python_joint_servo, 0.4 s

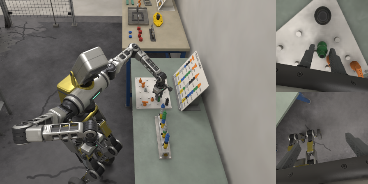R joints -9 121 29 115 -55 92 -144, 335 -315 1094, 0 0 -100, 0 -100 0, 110. L joints 83 93 -105 105 -96 68 -1, 316 481 803, 0 1 -100, -25 -97 -1, 36. Torso joints 372. Base. Camera 829 -810 2193, -34 63 -70, 86 50 3
right.servo_j([-0.165, 2.109, 0.514, 2.012, -0.959, 1.602, -2.505])
right.gripper.move(0.110)
left.servo_j([1.446, 1.629, -1.838, 1.838, -1.679, 1.190, -0.023])
left.gripper.move(0.036)
torso.move(0.372)
base.move(0.000, 0.000, 0.000)

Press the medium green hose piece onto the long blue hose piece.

left.servo_j([1.409, 1.601, -1.865, 1.812, -1.691, 1.125, -0.016])
